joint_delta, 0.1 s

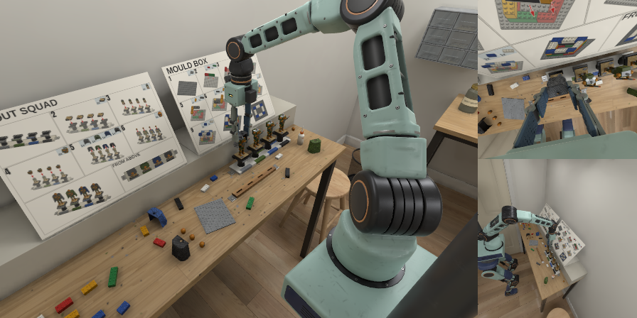R joints 44 42 47 89 -33 65 4, 550 -113 153, -3 0 -100, 12 -99 0, 45. Torso joints 385. Base. Camera -35 394 635, 60 -51 -61, -64 -77 1

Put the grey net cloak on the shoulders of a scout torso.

R499508499506491489505490
